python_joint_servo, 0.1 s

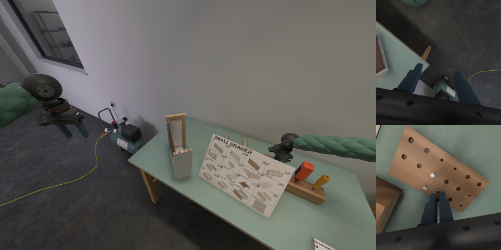R joints 86 70 -120 94 -94 56 -78, 682 -589 55, 0 1 -100, 97 25 1, 6. L joints 38 78 -26 127 90 -105 43, 561 465 423, 0 0 -100, 1 100 0, 62. Torso joints 832. Base. Camera 148 -1 803, 78 0 -62, 0 -100 0
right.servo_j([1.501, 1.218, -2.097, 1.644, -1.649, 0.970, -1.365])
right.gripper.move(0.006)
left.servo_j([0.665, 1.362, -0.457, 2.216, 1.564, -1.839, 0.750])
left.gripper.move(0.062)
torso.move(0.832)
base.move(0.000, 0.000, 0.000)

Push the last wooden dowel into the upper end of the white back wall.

right.servo_j([1.551, 1.237, -2.108, 1.679, -1.645, 1.007, -1.357])
right.gripper.move(0.000)
